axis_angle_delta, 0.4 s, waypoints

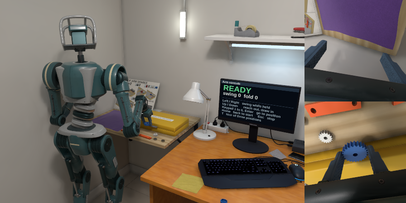R 322 -309 84, 34 -10 -93, 28 96 0, 48. L 427 196 146, 56 -11 -82, -71 45 -54, 110. Base. Camera -1352 -874 813, 91 28 -31, 29 -96 -2

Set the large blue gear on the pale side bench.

right position: -1.8 0.7 -6.1; rotation: 0.77 0.64 0.02 0.5; gripper: 3.7
left position: 0.0 0.0 0.0
base: 0.0 0.0 0.0
